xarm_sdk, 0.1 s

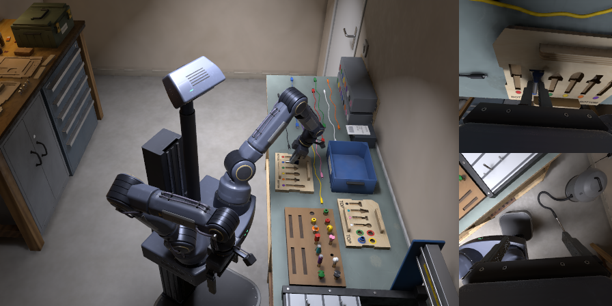R 312 -317 358, 0 0 -100, 0 -100 0, 110. L 147 572 34, -33 -17 -93, 45 -89 0, 11. Base. Camera 685 -892 1426, -39 64 -66, 85 52 0
right.set_servo_cartesian([311.9, -317.4, 357.7, -180.0, 0.1, 0.0])
right.set_gripper_position(850)
left.set_servo_cartesian([146.9, 572.2, 34.5, 180.0, 22.0, 26.7])
left.set_gripper_position(86)
base.move(0.0, 0.0, 0.0)

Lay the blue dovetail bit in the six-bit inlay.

right.set_servo_cartesian([311.8, -317.4, 357.8, -180.0, 0.1, 0.0])
left.set_servo_cartesian([147.6, 572.7, 33.8, 180.0, 22.1, 26.7])
left.set_gripper_position(125)
